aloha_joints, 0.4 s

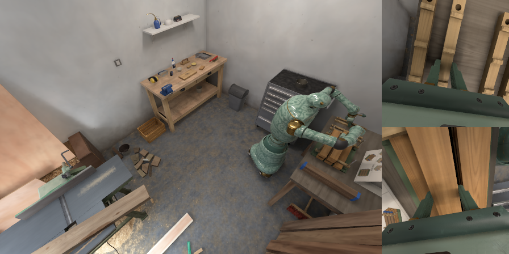R joints 114 5 -101 88 132 -96 21, 471 41 937, 0 0 -100, -100 1 0, 54. L joints 93 88 -98 103 95 -62 -145, 484 503 838, 37 -1 -93, -1 -100 0, 23. Torso joints 247. Base. Camera 156 -1453 2236, -51 41 -75, 69 72 -8
[1.620, 1.529, -1.708, 1.799, 1.666, -1.079, -2.526, 0.21, 1.992, 0.080, -1.763, 1.543, 2.304, -1.681, 0.370, 0.49, 0.247, 0.000, 0.000, 0.000]

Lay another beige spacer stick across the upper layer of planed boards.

[1.620, 1.529, -1.708, 1.799, 1.667, -1.080, -2.526, 0.00, 1.997, 0.078, -1.759, 1.524, 2.316, -1.693, 0.359, 0.40, 0.247, 0.000, 0.000, 0.000]
